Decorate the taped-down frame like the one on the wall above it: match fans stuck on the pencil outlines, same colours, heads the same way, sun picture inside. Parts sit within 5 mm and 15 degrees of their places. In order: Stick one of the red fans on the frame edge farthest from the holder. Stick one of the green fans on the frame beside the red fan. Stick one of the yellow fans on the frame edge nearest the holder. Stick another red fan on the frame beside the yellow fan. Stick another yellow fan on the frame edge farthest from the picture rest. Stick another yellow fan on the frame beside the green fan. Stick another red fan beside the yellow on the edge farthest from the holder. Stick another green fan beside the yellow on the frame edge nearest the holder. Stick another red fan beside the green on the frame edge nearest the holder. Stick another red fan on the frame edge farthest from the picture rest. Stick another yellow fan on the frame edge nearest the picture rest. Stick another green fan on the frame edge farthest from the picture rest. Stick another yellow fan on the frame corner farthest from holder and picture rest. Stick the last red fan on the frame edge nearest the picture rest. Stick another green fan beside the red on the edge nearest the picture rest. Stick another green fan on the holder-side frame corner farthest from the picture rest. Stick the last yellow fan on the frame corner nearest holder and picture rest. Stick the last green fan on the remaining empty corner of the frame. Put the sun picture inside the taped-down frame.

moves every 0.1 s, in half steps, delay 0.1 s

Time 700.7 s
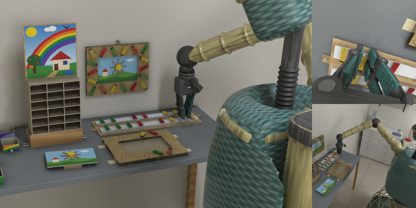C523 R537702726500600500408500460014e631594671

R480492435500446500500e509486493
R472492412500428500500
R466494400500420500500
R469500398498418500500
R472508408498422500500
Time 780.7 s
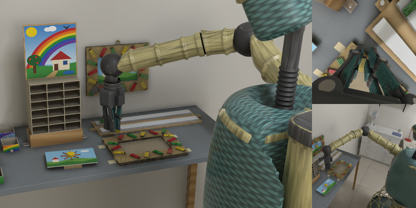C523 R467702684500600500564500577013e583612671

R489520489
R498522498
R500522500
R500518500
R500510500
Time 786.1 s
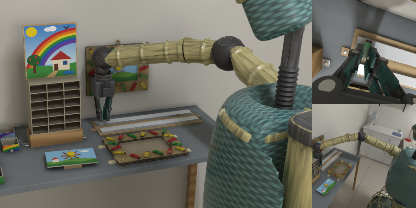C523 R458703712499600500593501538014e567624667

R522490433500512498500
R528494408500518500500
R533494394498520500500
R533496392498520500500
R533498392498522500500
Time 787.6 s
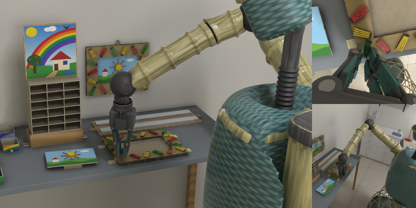C523 R481703640500600501599500489014e586589663

R500522496
R500522500
R500518498
R500510498
hold
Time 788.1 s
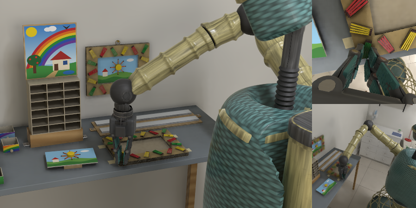C523 R482708638500600500599500487014e584592663

hold
R500500500
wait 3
R500500500500500500510
R498502500500500500508
hold
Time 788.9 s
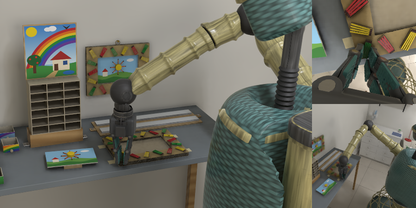C523 R482708638500600500599500487020e584592663

hold
R500492500
R500470498
R494458500500498500522
R476468502500494500500
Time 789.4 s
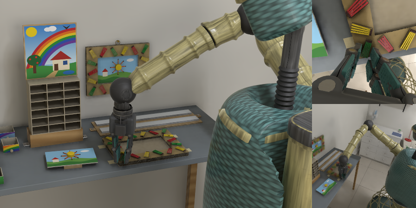C523 R482706638500600500599500487022e585591663

R447486507500488500500
R413494512500482500500
R391496515500478500500
R385498515500476500500
R389502515502474500500e414542472
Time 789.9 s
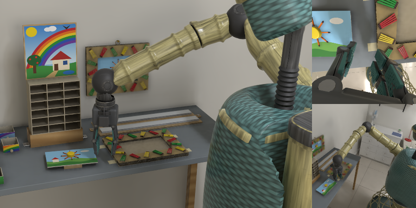C523 R464701640500600500600500500044e573596661

R399504513502476502500e420540471
R417504511502480502500e435538476
R443508508500486502500e455530483
R468506504500492502500
R488502501502496502500
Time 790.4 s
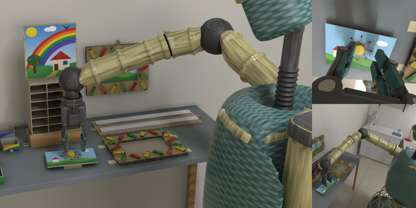C523 R441701643501600500598499519044e554607654

hold
R500500500
hold
hold
R498512500
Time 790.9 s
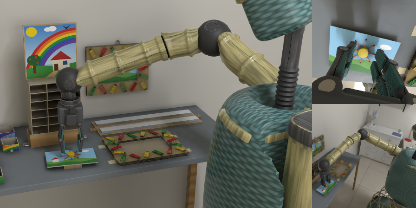C523 R438702644500600500598500522044e552607654

R496526500
R496526500
R498516500
R502506500
R502502500
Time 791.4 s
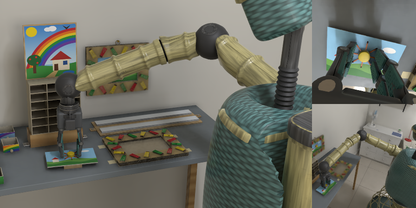C523 R437707644500600500598500522044e551610654

hold
R500500500500500500475
hold
hold
hold
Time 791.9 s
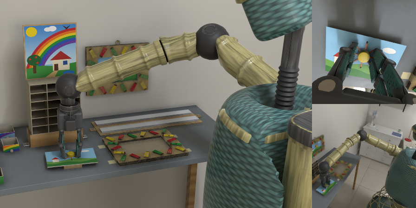C523 R437707644500600500598500522028e551610654

hold
hold
R500484498
R502468500
R518470507500498500500
R537482516
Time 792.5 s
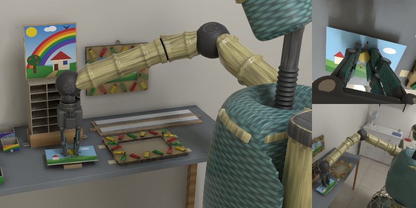C523 R438704644500600500598500522022e552609654

R564490530500496500500
R589492542
R603496547498496500500e595476542
R605498549498494500500
R605500549500494498500
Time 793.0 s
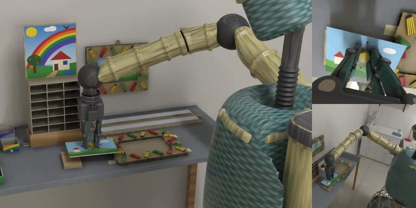C523 R454701651499600501597500524022e571603663

R603500549500494498500
R603500547498494498500
R603502547498496498500
R593504544500496498500
R580506537500496498500e573496511
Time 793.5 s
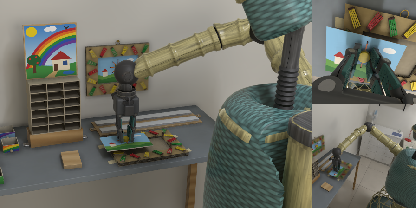C523 R485701666499600500595501530022e598601671

R554510526500496498500e550500507
R533510514e528500504
R514506507
R504502502500500500500
hold
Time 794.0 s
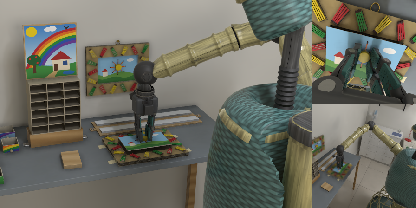C523 R499703672500600500595500533022e611600673

hold
R498508500
R498518500
R498522500
R500520500
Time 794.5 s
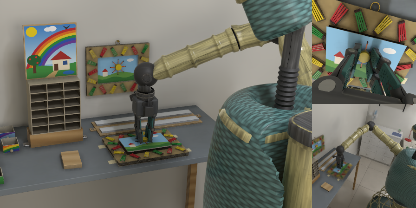C523 R499705673500600500595500533022e610602674

R500516500
R500512500
hold
hold
R500500500500500500516
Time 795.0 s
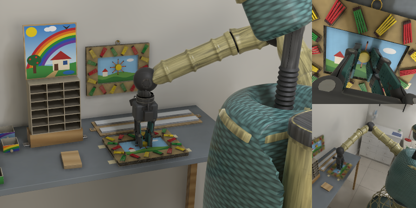C523 R499709673500600500595500533022e610603674

hold
hold
hold
hold
hold
R500494500
